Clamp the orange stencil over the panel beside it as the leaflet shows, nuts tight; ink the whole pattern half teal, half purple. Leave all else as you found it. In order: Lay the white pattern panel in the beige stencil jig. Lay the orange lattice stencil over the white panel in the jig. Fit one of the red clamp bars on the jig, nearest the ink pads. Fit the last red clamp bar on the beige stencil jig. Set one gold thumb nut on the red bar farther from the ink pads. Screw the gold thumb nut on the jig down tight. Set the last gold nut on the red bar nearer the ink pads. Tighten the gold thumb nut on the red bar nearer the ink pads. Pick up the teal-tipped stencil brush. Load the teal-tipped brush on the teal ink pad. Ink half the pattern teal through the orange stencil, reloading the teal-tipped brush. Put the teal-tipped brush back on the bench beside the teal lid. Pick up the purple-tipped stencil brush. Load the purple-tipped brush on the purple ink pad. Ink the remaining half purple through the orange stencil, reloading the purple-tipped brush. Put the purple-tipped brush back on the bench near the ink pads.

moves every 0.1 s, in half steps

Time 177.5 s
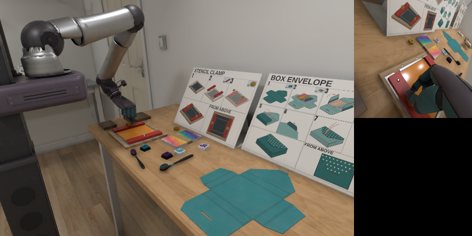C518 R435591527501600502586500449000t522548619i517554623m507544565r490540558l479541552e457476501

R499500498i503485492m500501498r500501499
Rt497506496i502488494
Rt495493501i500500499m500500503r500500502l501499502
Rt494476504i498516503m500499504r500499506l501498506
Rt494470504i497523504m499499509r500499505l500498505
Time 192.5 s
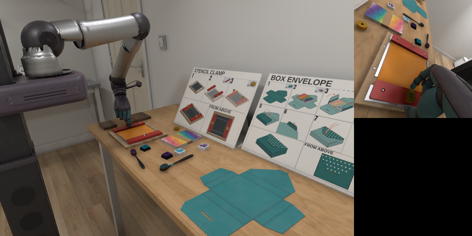C518 R433592524500600500529500404025t512519624i516573626m507544566r490541559l478540553e462484497

Rt503501501i499500500m499500506l501499503
Rm500500505l500500502
Rt501501500m500499504r500500502l500500502
R501490496m500500502r500500502
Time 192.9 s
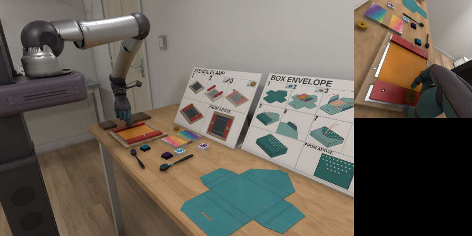C518 R433592524500600500529500404024t515520625i515574626m506544573r490540563l478540557e462484497

R501480496r500500502
R503462497r500500502l500500502
R507448498500496498500t501498500i500502500
R524438496500488498500
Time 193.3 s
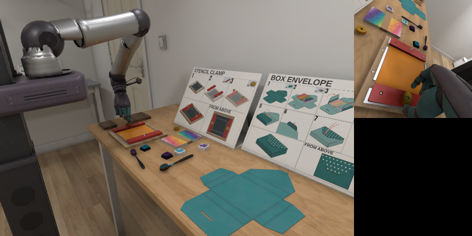C518 R433587524500600500529500404024t515520625i515574626m506544574r490540565l478539559e463480496

R542434496500480500500t500498500
R568440492500470500500
R589446491500464500500e522450452
R601452490500458500500e524452444
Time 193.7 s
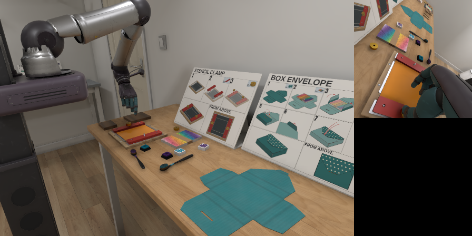C518 R444576524500600500544500410027t515518625i515576626m506544574r490540566l478539560e465470489

R605454491500456500500
R607454492500454500500
R608454490500454498500
R608454490500452498500
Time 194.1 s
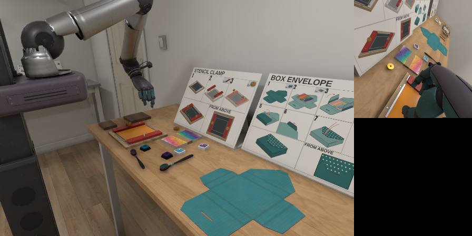C518 R460569523499600500564500423027t515518625i515576626m506544574r490540566l478539560e469461479

R608454490500452498500
R608454490500454500500
R608454490500454500500
R608456490500454500500
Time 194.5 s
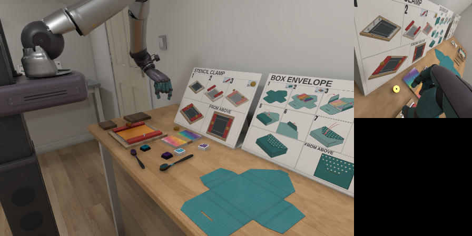C518 R482561522499600500585500447027t515518625i515576626m506544574r490540566l478539560e471453467

R608456490500454498500
R599458492500456498500e506476434
R589462491500462498500e506484442
R565470494500472498500
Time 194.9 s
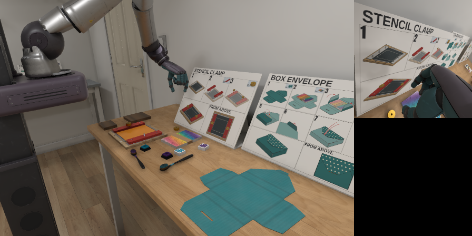C518 R499554520500600500596500471027t515518625i515576626m506544574r490540566l478539560e472448455

R545480495500480498500
R521488497
hold
hold
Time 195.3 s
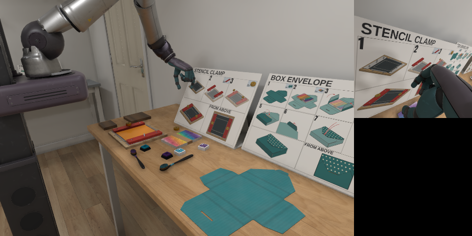C518 R505551520500600500598500480027t515518625i515576626m506544574r490540566l478539560e472447452

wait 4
R498500500
hold
hold
R499498498
hold
hold
B495500500
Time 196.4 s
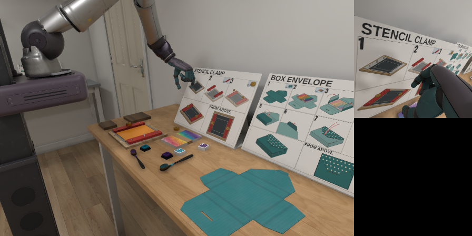C518 R505551520500600500598500480027t515518625i515576626m506544574r490540566l478539560e472447452

B483500501
B468500501
B456500501
B453500501
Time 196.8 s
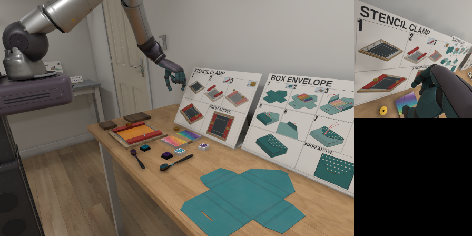C518 R492551512501600500598499480027t515518625i515576626m506544574r490540566l478539560e461447445

B460500501
B476500500
R505504503500500502500
R505504503
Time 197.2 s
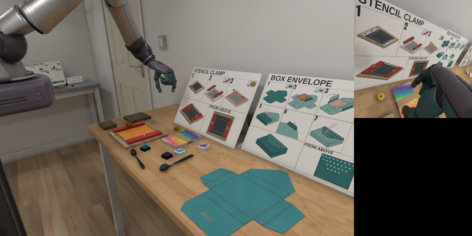C518 R484551507500600500598500480027t515518625i515576626m506544574r490540566l478539560e452447439

hold
hold
hold
hold
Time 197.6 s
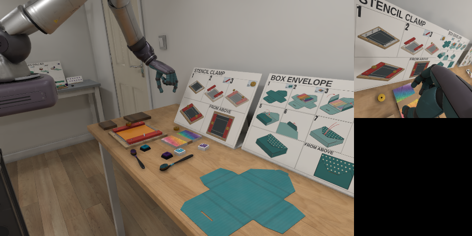C518 R485551508500600500598500480027t515518625i515576626m506544574r490540566l478539560e452447439

hold
hold
R500510500
R504526501
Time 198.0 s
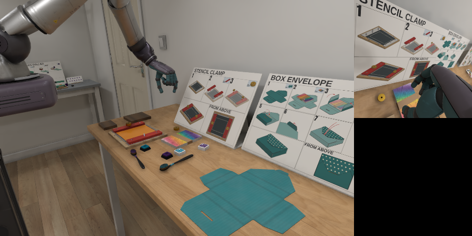C518 R485552508500600500598500480027t515518625i515576626m506544574r490540566l478539560e452447439

R509554504
R513580507
R516602510
R518614511
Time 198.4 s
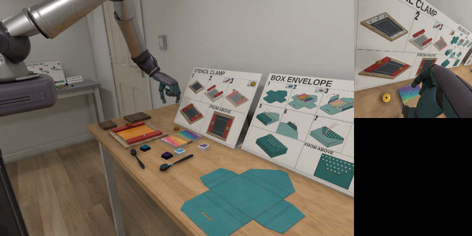C518 R488567509500600500598500480027t515518625i515576626m506544574r490540566l478539560e456456444

R520612511e524586535
R518602511e519582530
R513576507e513564522
R507550504
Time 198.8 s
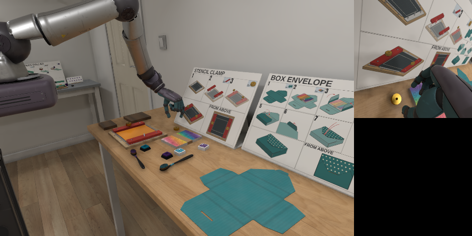C518 R491583511500600499598500480027t515518625i515576626m506544574r490540566l478539560e459470450

R502524500
hold
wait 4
R500498498
R502498500
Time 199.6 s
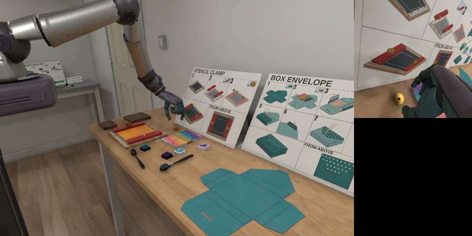C518 R491586512500600500598500480027t515518625i515576626m506544574r490540566l478539560e460472451

hold
R500498500
hold
hold
R499506498
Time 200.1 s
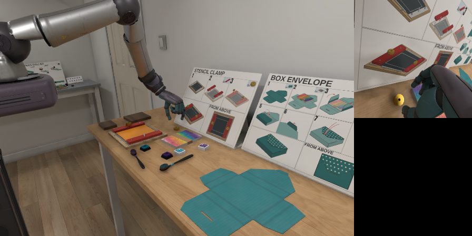C518 R492585512500600500598500480027t515518625i515576626m506544574r490540566l478539560e460472451

R498518500
R498536501
R499548504502500499500
R500550502
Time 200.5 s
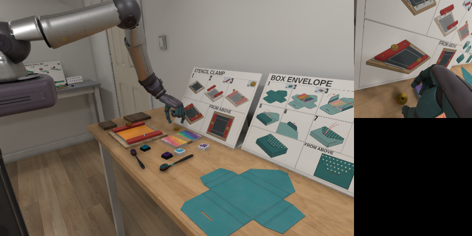C518 R492591512500600500598500480027t515518625i515576626m506544574r490540566l478539560e460476453

R500544502
R498532500
R498520500
R499510498
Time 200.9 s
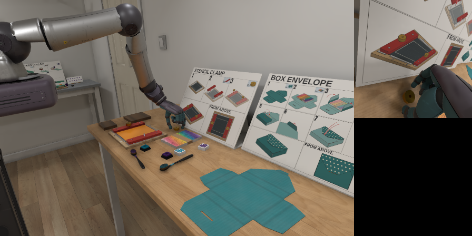C518 R491597513500600501598500480027t515518625i515576626m506544574r490540566l478539560e460481455

hold
hold
Rt500506500i500494500
hold
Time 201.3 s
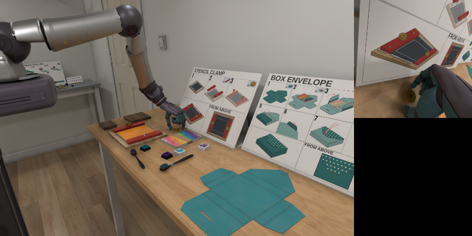C518 R491598513501600501598500480023t515521625i515573626m506544574r490540566l478539560e460482455

Rt500506500i500494500
Rt500505500i500494500
Rt500504500i500494500
Rt500505500i500494500
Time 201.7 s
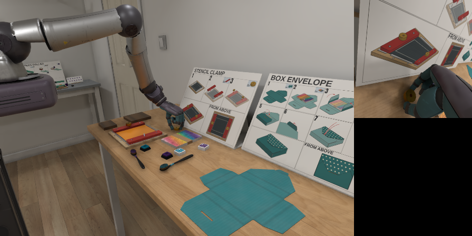C518 R491598513501600501598500480014t515526625i515566626m506544574r490540566l478539560e460482455

Rt500502500
Rt500505498i500493498
Rt501511497i502488496m500500497r500500497l501500498
Rt501515496i502485495
Rm500500497r500500497l501501497
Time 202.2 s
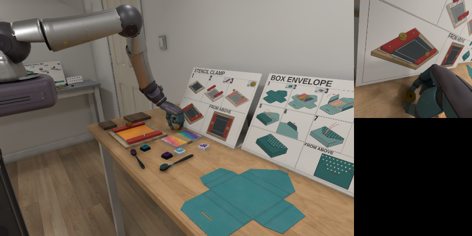C518 R491598513500600501598500480012t515527624i516564625m506544572r490540564l479540558e460482455

Rt501516496m500500497r500500497
Rm500500497l501500498
Rt502516496m500500497r500500497l500500498
hold
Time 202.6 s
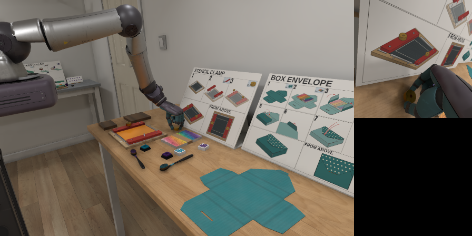C518 R491598513500600501598500480012t515527624i515564625m506544568r490540560l479540555e460482455

Rm500500497r500501497l500500498
R499496498
R499492498m500500497r500501498l500501498
R499484498
